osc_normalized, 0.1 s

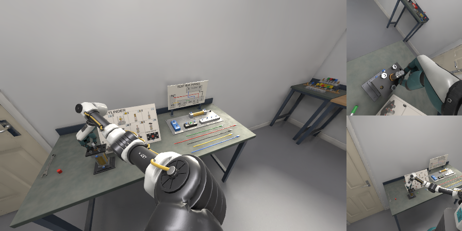R 591 -394 1037, 0 0 -100, 54 84 0, 3, tips 15 34 125, 16 59 127, 7 45 70, -10 41 63, -22 41 56. Base. Head -74 35. Camera 17 -90 1564, 22 -79 -57, -96 -27 0

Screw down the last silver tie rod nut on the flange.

[0.000, 0.000, 0.000, 0.000, 0.000, 0.000, 0.83, 0.000, 0.000, 0.000, 0.007, 0.005, 0.000, 0.000, 0.000, 0.000, 0.000, 0.000, 0.000, 0.000, 0.000, 0.000, 0.000, 0.000, 0.000, 0.000, 0.000]
